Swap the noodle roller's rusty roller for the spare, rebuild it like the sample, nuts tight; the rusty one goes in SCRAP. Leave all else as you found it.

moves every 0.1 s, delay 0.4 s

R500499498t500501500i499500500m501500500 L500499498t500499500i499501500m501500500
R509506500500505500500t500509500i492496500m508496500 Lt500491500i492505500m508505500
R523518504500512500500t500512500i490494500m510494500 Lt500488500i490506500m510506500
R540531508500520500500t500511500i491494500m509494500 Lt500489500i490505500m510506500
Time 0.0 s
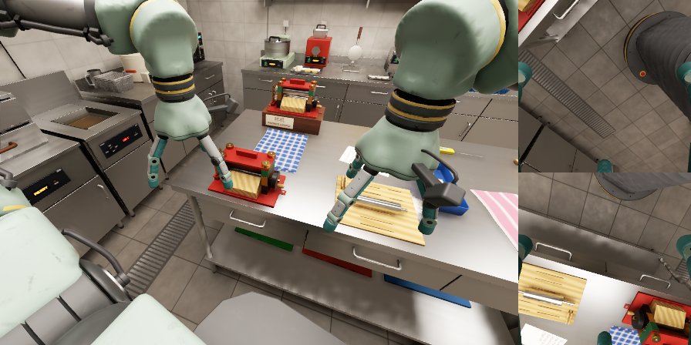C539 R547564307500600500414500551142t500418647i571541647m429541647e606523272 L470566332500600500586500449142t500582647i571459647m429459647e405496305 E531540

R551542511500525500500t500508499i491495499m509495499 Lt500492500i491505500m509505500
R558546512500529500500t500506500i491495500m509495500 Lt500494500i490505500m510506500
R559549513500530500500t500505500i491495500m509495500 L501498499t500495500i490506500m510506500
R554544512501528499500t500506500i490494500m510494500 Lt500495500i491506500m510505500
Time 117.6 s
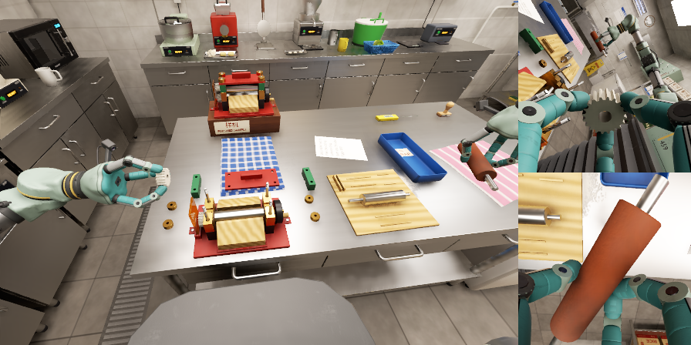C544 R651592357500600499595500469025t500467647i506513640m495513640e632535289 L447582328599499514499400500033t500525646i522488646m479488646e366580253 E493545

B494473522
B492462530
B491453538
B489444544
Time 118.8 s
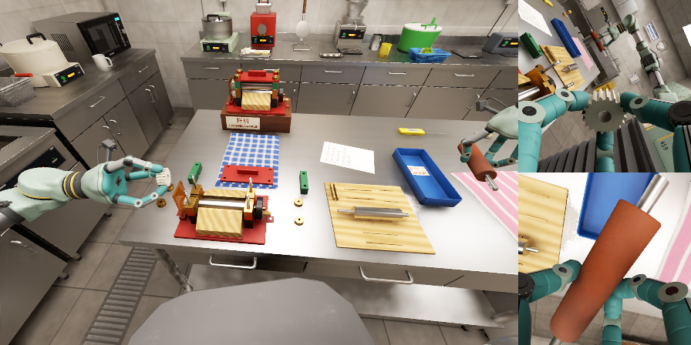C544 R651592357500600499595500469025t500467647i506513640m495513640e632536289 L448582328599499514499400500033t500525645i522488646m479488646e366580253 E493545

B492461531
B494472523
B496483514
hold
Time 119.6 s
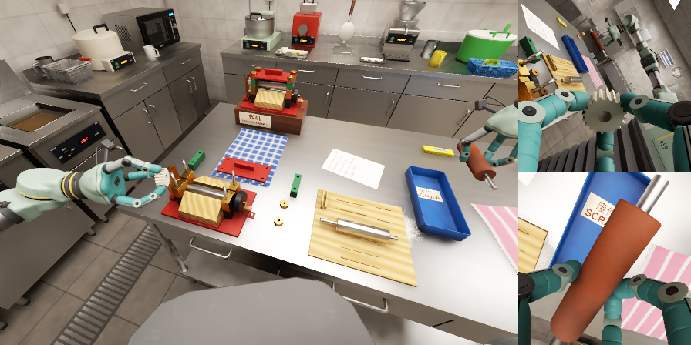C544 R650592357499600498595500469025t500467647i506513640m495513640e630535289 L446582328599499514499400500033t500525645i522488646m479488646e364580252 E493545

hold
hold
hold
hold
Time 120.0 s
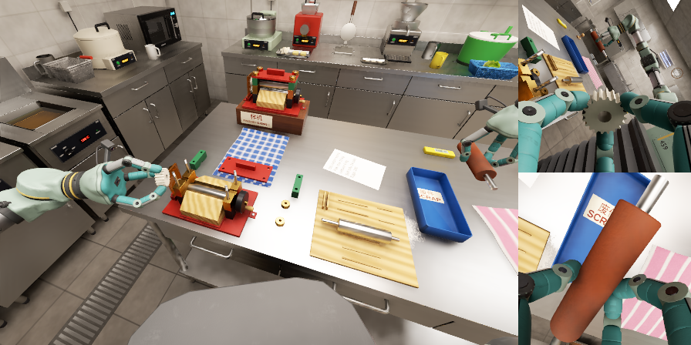C544 R651591357500600499595500469025t500467647i506513640m495513640e633535289 L447582328599499514499400500033t500525645i522488646m479488646e367580253 E493545

hold
hold
hold
hold
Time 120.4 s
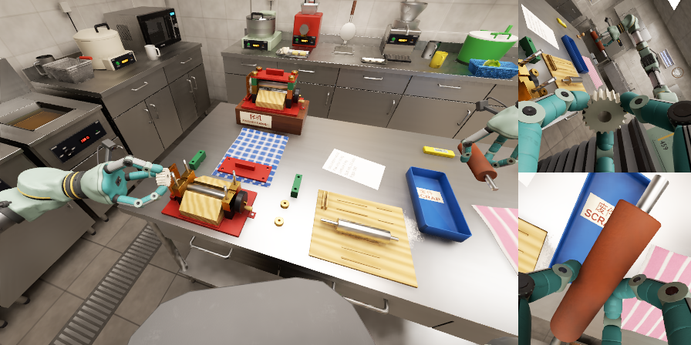C544 R651592357500600498595500469025t500467647i506513640m495513640e632535289 L447582328599499514499400500033t500525645i522488646m479488646e365580253 E493545

R498493498
hold
hold
hold
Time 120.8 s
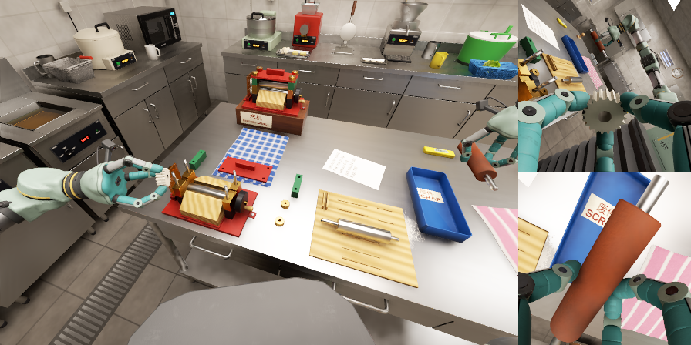C544 R651592357500600499595500469025t500467647i506513640m495513640e632535289 L447582328599499514499400500033t500525645i522488646m479488646e366580253 E493545

hold
L498499498
hold
hold
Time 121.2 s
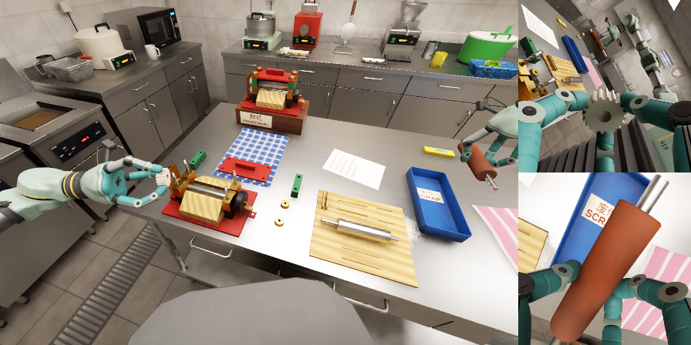C544 R651592357500600499595500469025t500467647i506513640m495513640e632535289 L447582328599499514499400500033t500525645i522488646m479488646e366580253 E493545

R497510499501500500500
R497526500502499499500
R497544500
R497551501503498499500
R497555501
R496555501503499500500
R497553499
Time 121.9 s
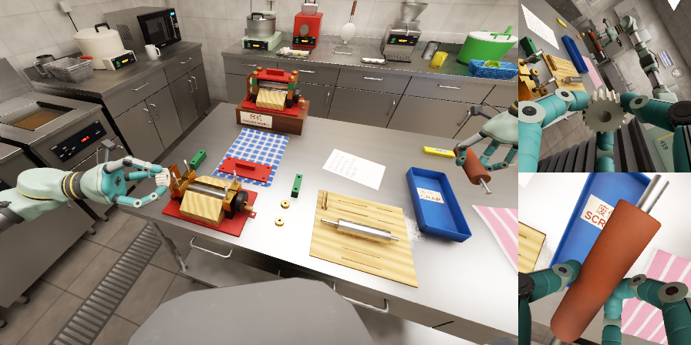C544 R651598357500600499595499469025t500467647i506513640m495513640e633537289 L447582328599499514499400500033t500525645i522488646m479488646e366580253 E493545

R497549499
R498539498
R499528498
R499517498
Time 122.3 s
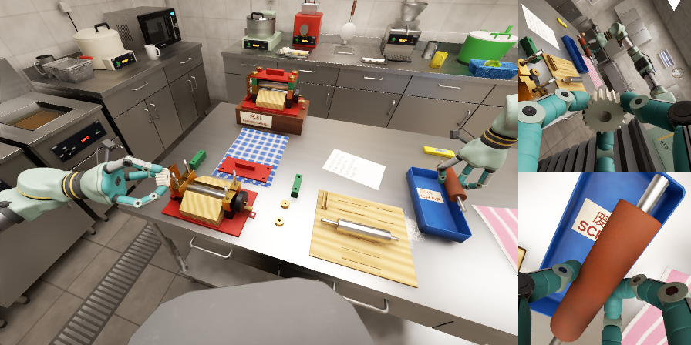C544 R650618358501600501596499471025t500467647i506513640m495513640e634546289 L447582328599499514499400500033t500525645i522488646m479488646e366580253 E493545

R499510498
R498504498501499500500
hold
hold
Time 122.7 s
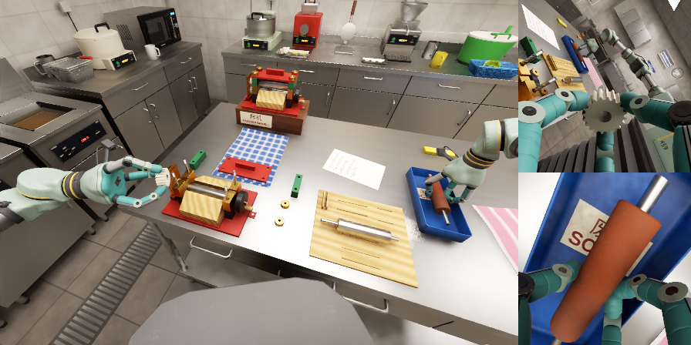C544 R650633358501600502596499471025t500467647i506513640m494513640e633553290 L447582328599499514499400500033t500525645i522488646m479488646e366580252 E493545

L499499499
hold
hold
R499501498t500518494i492491494m508491494
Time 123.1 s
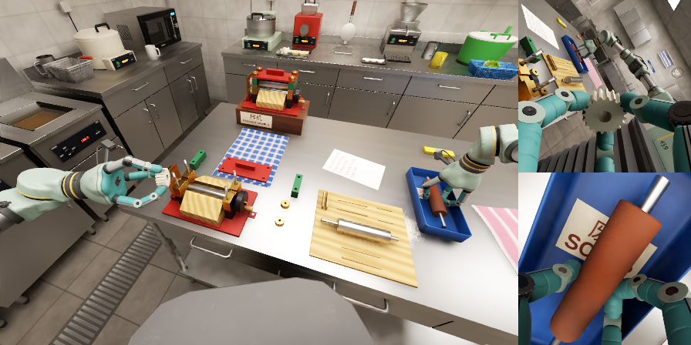C544 R650636359501600503596500471025t500467647i506513640m494513640e633555291 L447582328599499514499400500033t500525645i522488646m479488646e366580253 E493545

R499502498t500499500i499500500m501500500
Rt500498500i501500500m499501500
Rt500497500i502500500m498500500
Rt500497500i503500500m497500500
R498497499t500493500i514504503m486505503
R498479499t500491500i526507505m475510505
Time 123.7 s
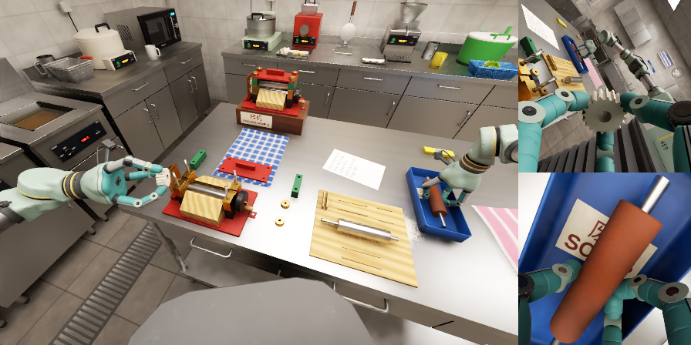C544 R651636359501600503596500471027t500466647i506514640m494514640e633555292 L447582328599499514499400500033t500525645i522488646m479488646e366580253 E493545

R498457499500502500500t500495500i530509505m471511505
R499435498500509500500t500501500i525505503m480503503
R499423498500518500500i508500501m492498501
R496420497499527501500t500502500i499497501
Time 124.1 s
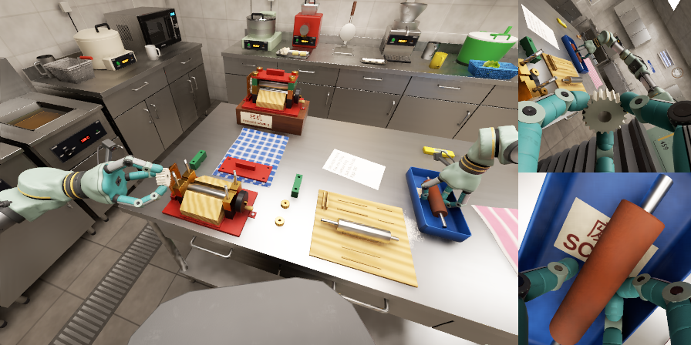C544 R651636359501600503596500471036t500462647i511517641m490517641e632555292 L447582329599499514499400500033t500525645i522488646m479488646e366580253 E493545

R490423498499533501500i495498500m501497500
R475435498499538501500
R458448498499540501500i499499500e497476499
R440467497499540501500
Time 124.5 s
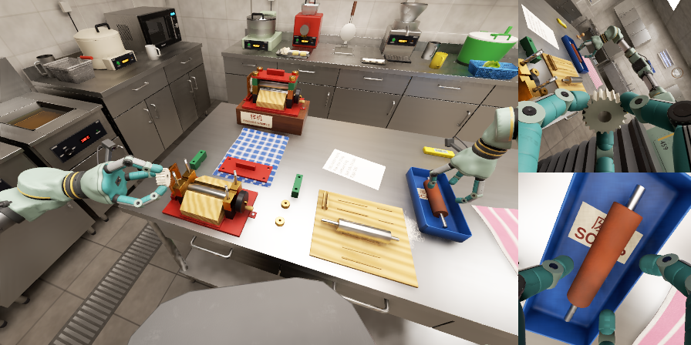C544 R651619359501600503593500464071t500458647i540523646m464523646e634548289 L447582328599499514499400500033t500525645i522488646m479488646e366580253 E493545

R428481497499538501500
R421492496499537501500
R421497496499535501500 Li487506495m512508494
R432499497499530501500
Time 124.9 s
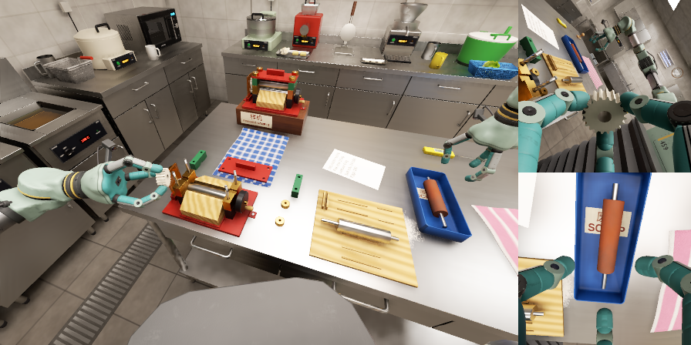C544 R644597358501600502571501430067t500459647i536521647m464521646e635539287 L447582329599499514499400500033t500525645i522488646m479488646e366580253 E493545

R446499497499524501500
R467499498500515501500
hold
hold
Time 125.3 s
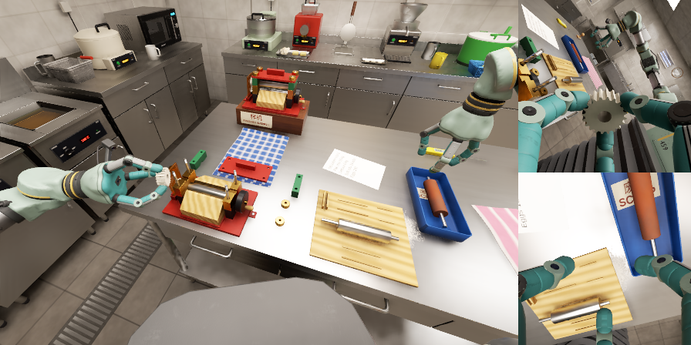C544 R620592357501600501536500407066t500459647i536520647m464520646e634537288 L447582329599499514499400500033t500525645i522488646m479488646e367580253 E493545

hold
hold
hold
hold
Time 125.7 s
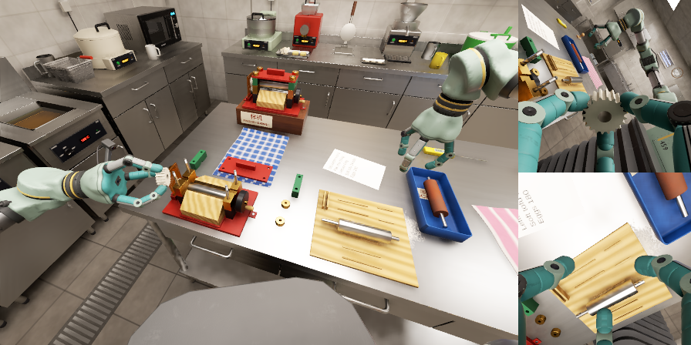C544 R606592357500600500515500401066t500459647i536520647m464520646e632537291 L447582329599499514499400500033t500525645i521488646m479489646e367580253 E493545

hold
R498498498
hold
hold
Lm513507495
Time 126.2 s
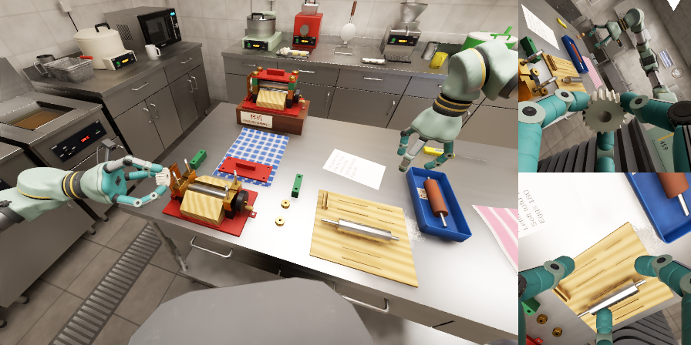C544 R606592357500600500515500401066t500459647i536520647m464520646e632537291 L447582329599499514499400500033t500525645i521488646m479489646e367580253 E493545

hold
hold
B501502498
Li488507495m513507494 B503510492
B505522482
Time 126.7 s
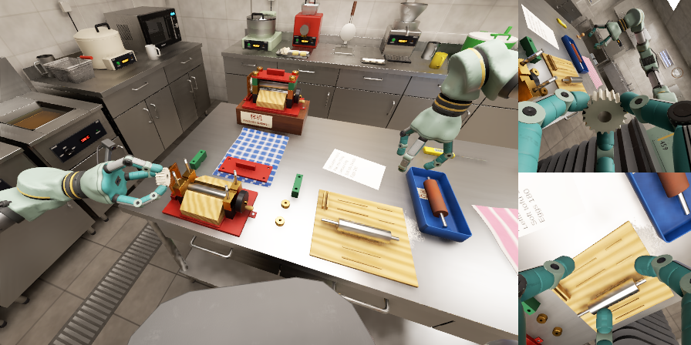C544 R605592357500600500515500401066t500459647i536520647m464520646e632537291 L447582329599499514499400500033t500525645i521488646m479488646e367580253 E493545

B509534472
B512544464
B515553457
B517560451
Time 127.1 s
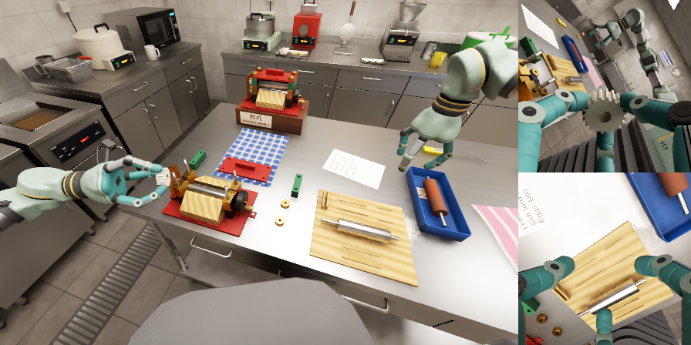C544 R605593357500600500515500401066t500459647i536520647m464520646e631537291 L447582329599499514499400500033t500524645i521488646m479488646e365580253 E493545

B519565447
B520567445
B520568444
B520566445
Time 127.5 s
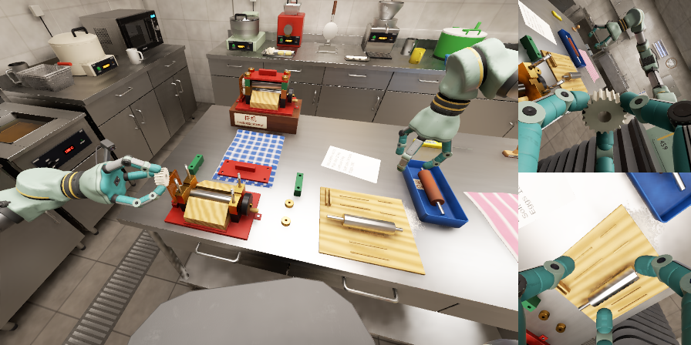C544 R604592357500600500515500401066t500459647i536520647m464520646e631537292 L446582329599499514499400500033t500524645i522488646m479488646e366580253 E493545

B518563448
B517557452
B514550459
B511541466
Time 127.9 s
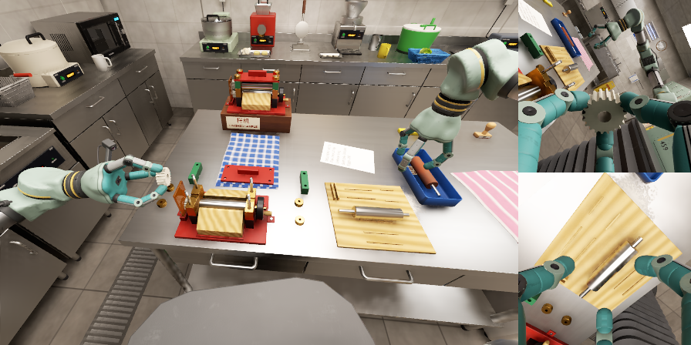C544 R605592357500600500515500401066t500459647i536520647m464520646e632537291 L447582329599499514499400500033t500524645i522488646m479488646e367580254 E493545

B508530476
B505518485
hold
hold
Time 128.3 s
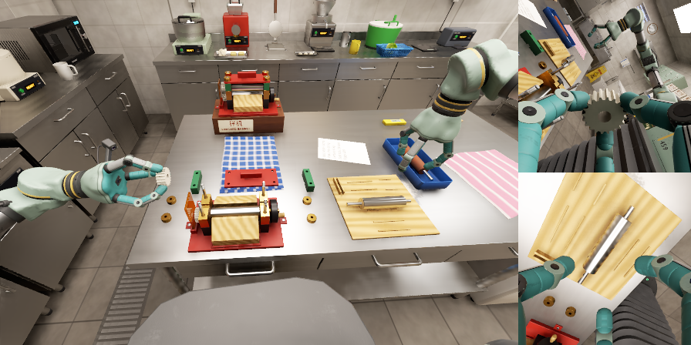C544 R606592357500600500515500401066t500459647i536520647m464520646e633537291 L448582329599499514499400500033t500524645i522488646m479488646e368580254 E493545

hold
hold
hold
hold
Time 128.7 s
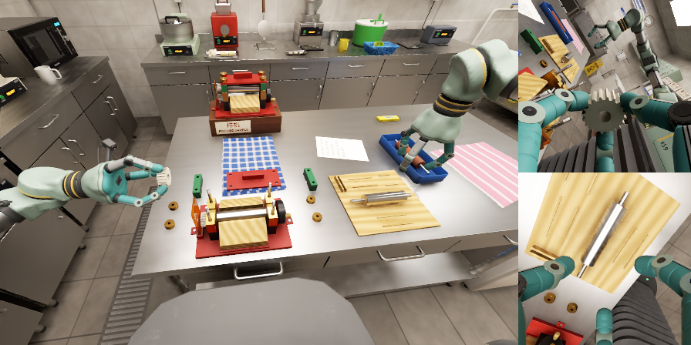C544 R606592356500600500515500401066t500459647i536520647m464520646e634537290 L448582328599499514499400500033t500524645i522488646m479488646e368580253 E493545

hold
hold
hold
hold
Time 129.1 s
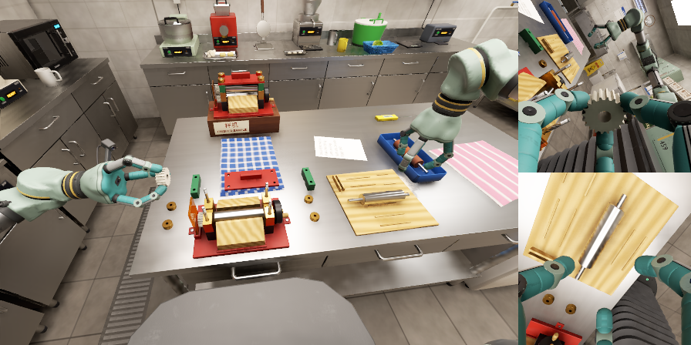C544 R605592357500600500515500401066t500459647i536520647m464520646e631537291 L447582329599499514499400500033t500524645i522488646m479488646e366580253 E493545

hold
hold
hold
hold
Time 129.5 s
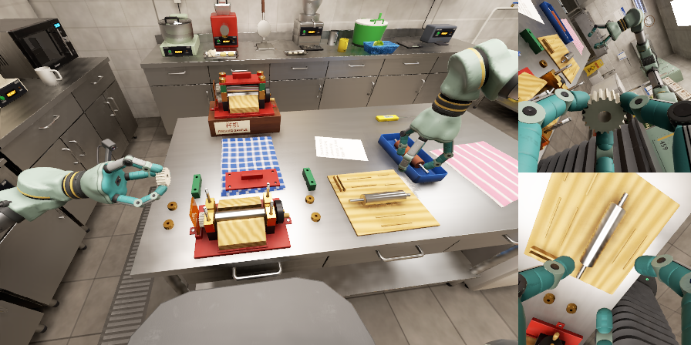C544 R605592357500600500515500401066t500459647i536520647m464520646e632537291 L447582329599499514499400500033t500524645i522488646m479488646e367580253 E493545

hold
L501499499
hold
L501499499
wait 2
R499513499
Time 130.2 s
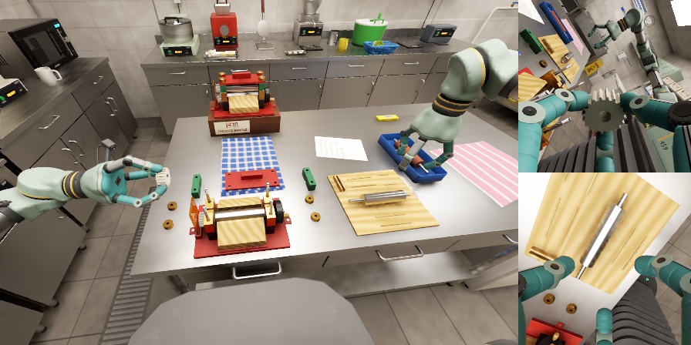C544 R605592357500600500515500401066t500459647i536520647m464520646e632537291 L447582329599499514499400500033t500524645i522488646m479488646e367580253 E493545

R499527499
R499543498
R500550498
R500554498
R500553498
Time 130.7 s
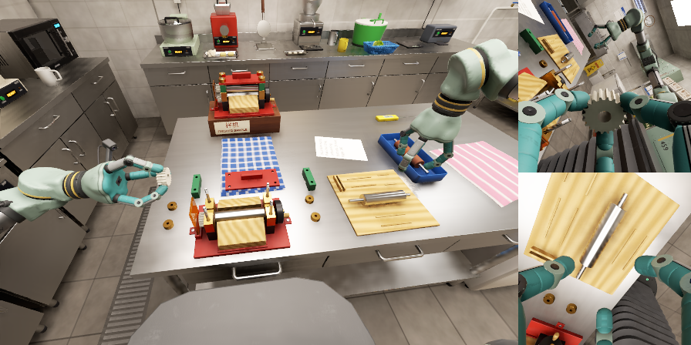C544 R605593357500600500515500401066t500459647i536520647m464520646e632537291 L448582329599499514499400500033t500524645i522488646m479488646e367580253 E493545

R499547499
R499539499
R499524499
hold
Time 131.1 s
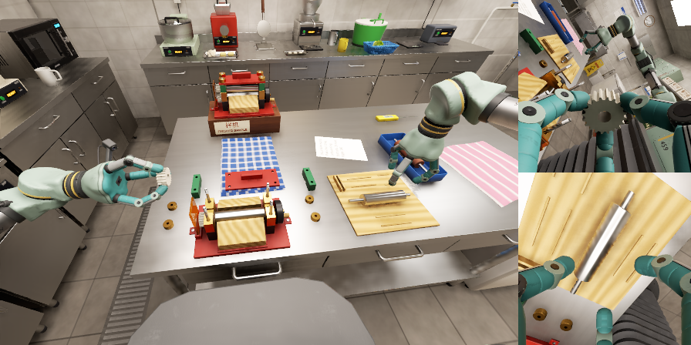C544 R605609357500600500515500401066t500459647i536520647m464520646e633544291 L448582329599499514499400500033t500524645i522488646m479488646e367580253 E493545

R500502498
hold
hold
hold
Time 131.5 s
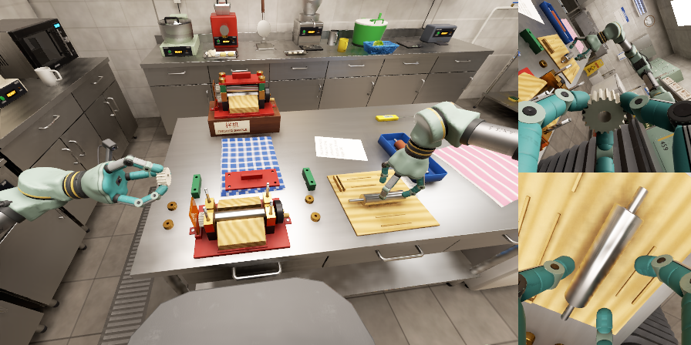C544 R605624357500600500515500401066t500459647i536520647m464520646e632550293 L448582329599499514499400500033t500524645i522488646m479488646e367580253 E493545

R499511499
R498523499
R497529499
R497526499
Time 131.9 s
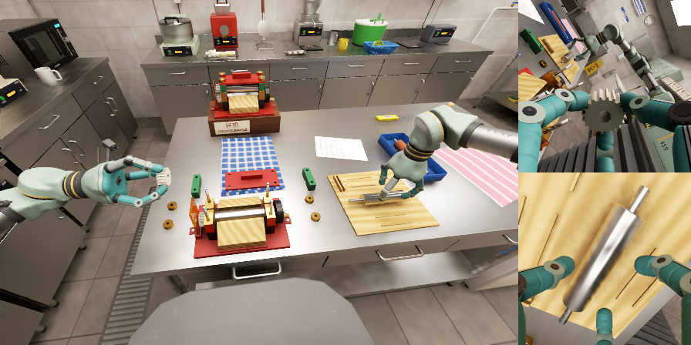C544 R605624356500600500515500401066t500459647i536520647m464520646e632550293 L448582329599499514499400500033t500524645i522488646m479488646e367580253 E493545

R498516499500500500500
hold
hold
hold
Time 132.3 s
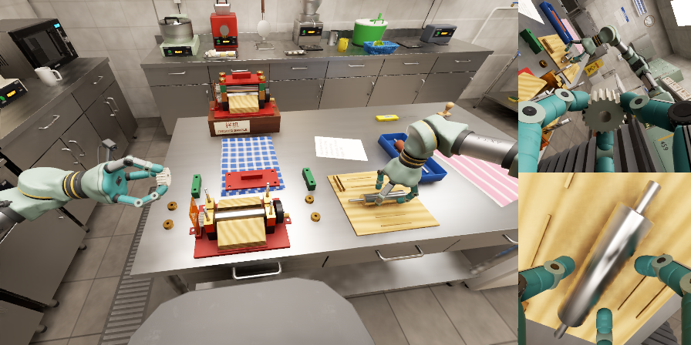C544 R604631356500600500515500401066t500459647i536520647m464520646e632552293 L448582329599499514499400500033t500524645i522488646m479488646e367580253 E493545

Rt500505500i496498500m503498501
Rt500513500i489494500m510495501
Rt500513500m510494500
Rt500513500i489494500m511494500
Rt500507498i494496498m506496498
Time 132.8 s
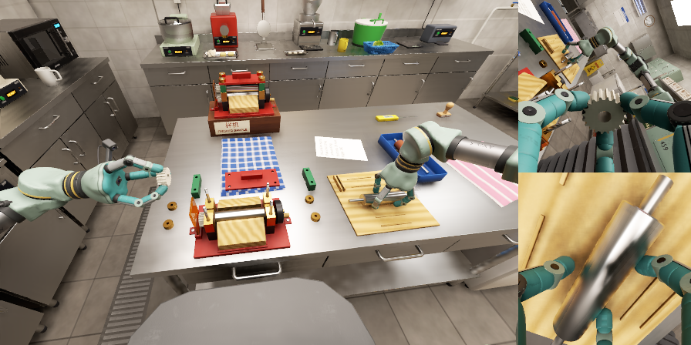C544 R604634356500600500515500401066t500459647i536520647m464520646e631554294 L448582329599499514499400500033t500524645i522488646m479488646e367580253 E493545

Rt500518492i482487491m519487491
Rt500528486i471479481m529479481
Rt500532483i470477479m530477479
R500496499t500535482i478476483m521477484
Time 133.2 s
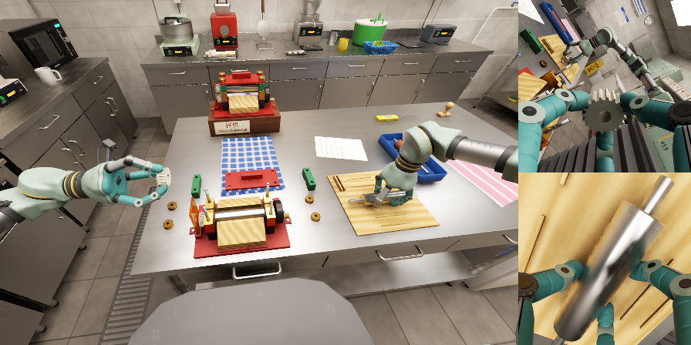C544 R604634356500600500515500401048t500468648i526518648m473518648e631554294 L448582329599499514499400500033t500524645i522488646m479488646e367580253 E493545

R499486499t500534484i483481487m517481487
R499473499t500535483m514482489
R499458500
R499445500
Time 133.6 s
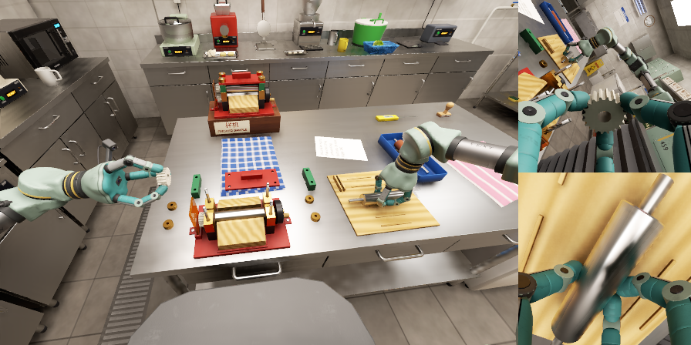C544 R604635356500600500515500401026t500468647i507514639m493514639e631554294 L448582329599499514499400500033t500524645i522488646m479488646e367580253 E493545

R498431498e500473499
R496424498e499471499
R490421497e496469502
R481425495e493468504
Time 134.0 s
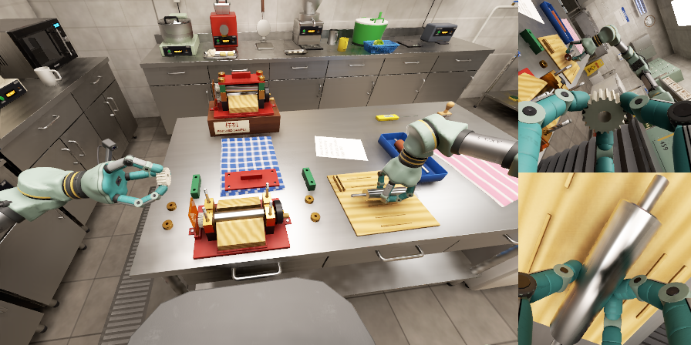C544 R604628356500600499515500401026t500468647i506514640m494514640e631552293 L448582328599499514499400500033t500524645i522488646m479488646e366580253 E493545

R467433492
R454441490
R442455487
R434467486
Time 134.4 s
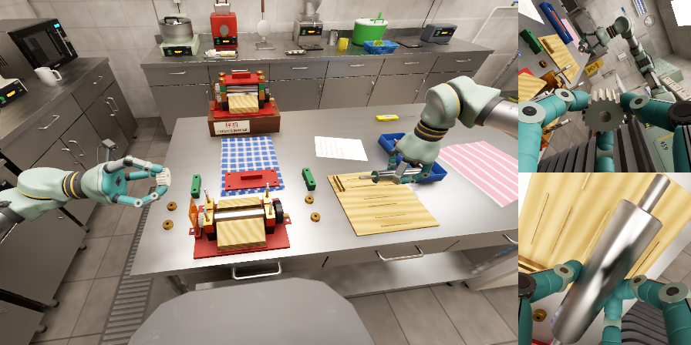C544 R603606356500600500514500401026t500468647i506514640m494514640e632544291 L448582328599499514499400500033t500524645i522488646m479488646e366580253 E493545

R430479484
R429485485
R428489484500501500500
R428489484
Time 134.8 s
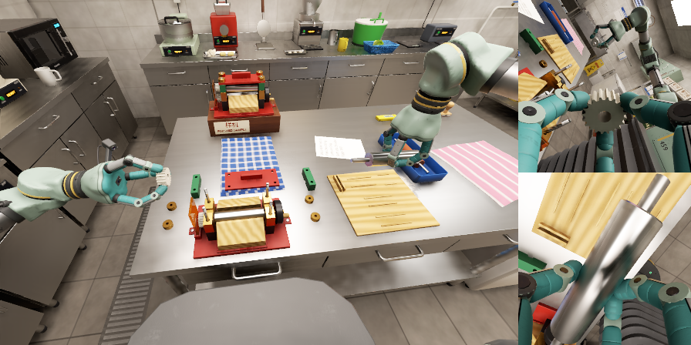C544 R585587352500600500515500401026t500468647i506514640m494514640e627534295 L448582328599499514499400500033t500524645i522488646m479488646e366580253 E493545

R428490483
R428489484
R428490484
R428490484
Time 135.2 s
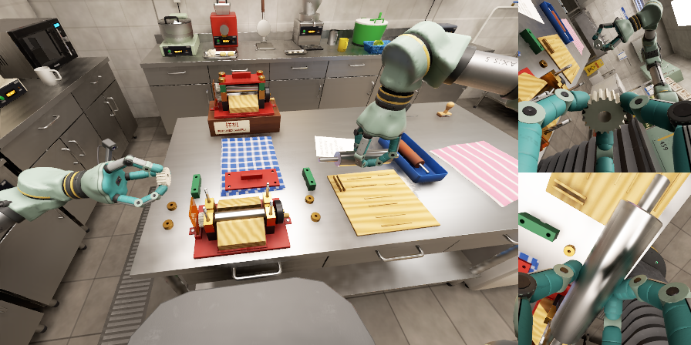C544 R565585348500600500514500401026t500468647i506514640m494514640e621531302 L448582328599499514499400500033t500524645i522488646m479488646e366580253 E493545

R429490484
R429490484
R429489484
R429490484
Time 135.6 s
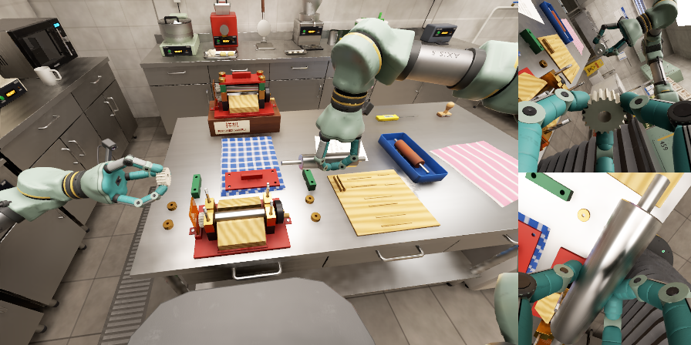C544 R541583343501600500514500401026t500468647i506514640m494514640e607529313 L448582328599499514499400500033t500524645i522488646m479488646e367580253 E493545

R429491484
R431491486
R437492488
R447493490
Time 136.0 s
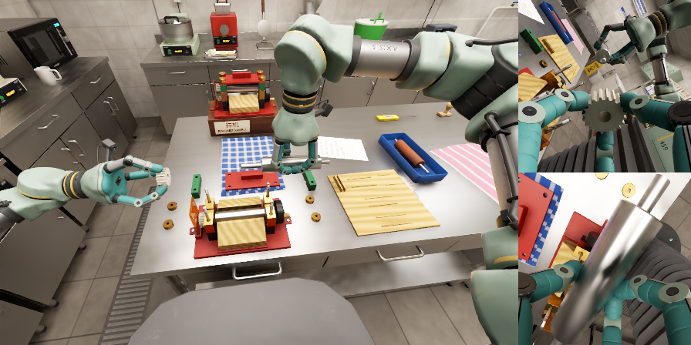C544 R517581337500600499514499401026t500468647i506514640m494514640e588527322 L448582328599499514499400500033t500524645i522488646m479488646e367580253 E493545

R466494493
R484495496
hold
hold
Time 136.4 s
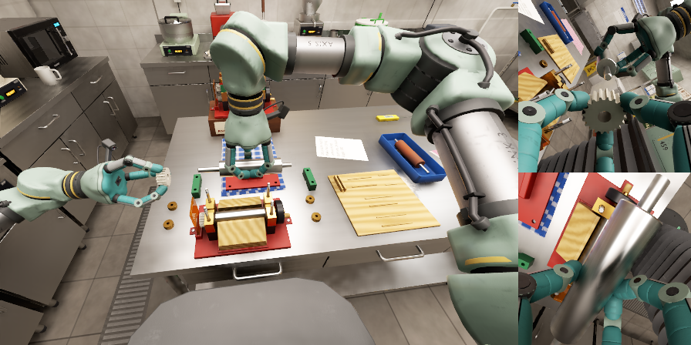C544 R495580333501600499514499401026t500468647i506514640m494514640e567526327 L448582328599499514499400500033t500524645i522488646m479488646e367580253 E493545

hold
hold
L506495500500500501500
L512492501500500502500
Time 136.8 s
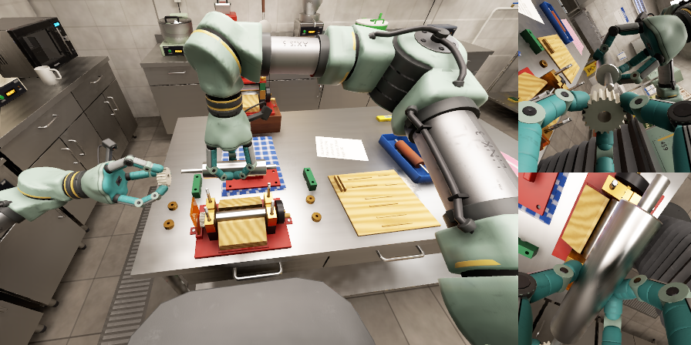C544 R488580332500600499514499401026t500468647i506514640m494514640e558526328 L448582328599499514499400500033t500524645i522488646m479488646e367580253 E493545

L518489502500500503500
L519489503500500504500
L517492502
L515495501
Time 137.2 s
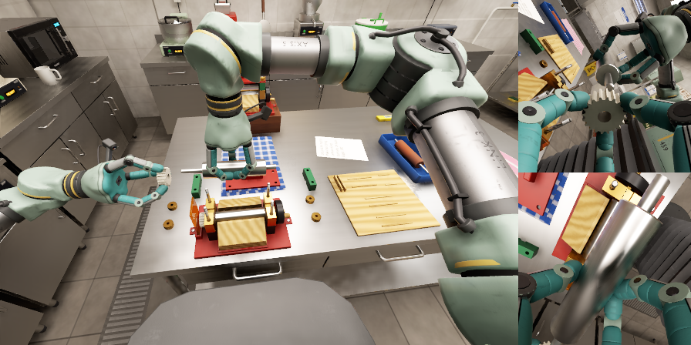C544 R488580332500600499514499401026t500468647i506514640m494514640e558526328 L449582328599499514499400500033t500524645i522488646m479488646e367580253 E493545

L514498500
L515499500
L515499500
L515499500
